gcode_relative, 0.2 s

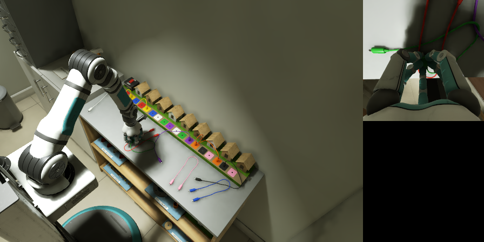R 504 106 26, 0 -1 -100, -82 -57 0, 20, tips 0 -18 147, 16 -3 145, 11 12 145, -13 15 146, -8 -3 142. Base. Camera 17 -603 1203, 51 39 -77, 66 -75 6

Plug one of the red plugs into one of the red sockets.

G91 G1 X1.4 Y-6.7 Z-6.0 A0.0 B0.1 C-6.0 S4.8
